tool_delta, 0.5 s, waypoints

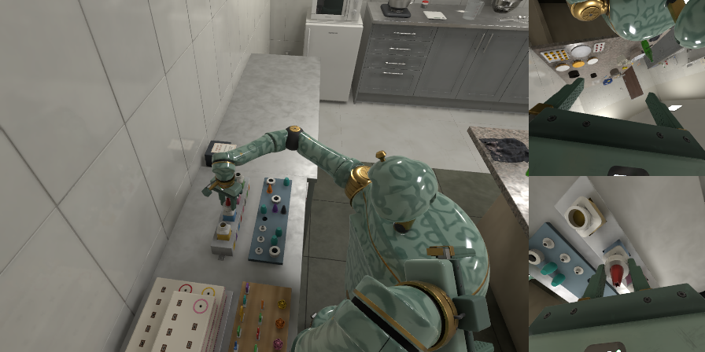R -138 898 780, 0 100 0, -86 0 52, 39. L 282 410 187, 81 48 34, -4 -54 84, 110. Base. Camera 1846, 0 69 72, 100 0 0

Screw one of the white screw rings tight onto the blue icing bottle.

R499500506500500620494 L501501500500500500500 B500500500
